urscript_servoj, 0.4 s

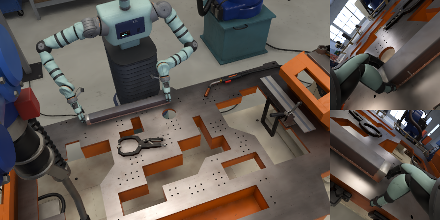R joints -15 79 -15 106 49 -19 53, 366 -452 24, 3 21 -98, 99 -11 0, 68, tips 13 -2 105, 16 78 106, 3 80 105. L joints 37 34 -54 112 33 -91 93, 456 79 34, 1 -5 -100, -100 8 -1, 44, tips 11 -10 104, 17 -66 105, 2 -67 105. Torso joints 177. Base. Camera 1732 -368 1435, -63 21 -75, 38 92 -6
servoj([-0.2597, 1.3845, -0.2703, 1.8580, 0.8543, -0.3244, 0.9184]) # right
rq_move(38) # right
set_thumb([0.013, -0.002, 0.105]) # right
set_index([0.016, 0.078, 0.106]) # right
set_middle([0.003, 0.080, 0.105]) # right
servoj([0.6455, 0.5883, -0.9444, 1.9481, 0.5775, -1.5936, 1.6291]) # left
rq_move(115) # left
set_thumb([0.011, -0.010, 0.104]) # left
set_index([0.017, -0.066, 0.105]) # left
set_middle([0.002, -0.067, 0.105]) # left
set_torso([0.177])
set_base([0.000, 0.000, 0.0000])

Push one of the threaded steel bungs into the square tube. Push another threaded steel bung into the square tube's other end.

servoj([-0.1885, 1.4203, -0.3259, 1.8139, 0.8853, -0.3291, 0.8891]) # right
rq_move(27) # right
set_index([0.022, 0.083, 0.105]) # right
set_middle([0.003, 0.081, 0.105]) # right
servoj([0.6428, 0.5916, -0.9436, 1.9517, 0.5805, -1.5907, 1.6281]) # left
rq_move(90) # left
set_thumb([0.011, -0.005, 0.104]) # left
set_index([0.017, -0.071, 0.105]) # left
set_middle([0.002, -0.072, 0.105]) # left
set_base([0.000, 0.000, 0.0005])
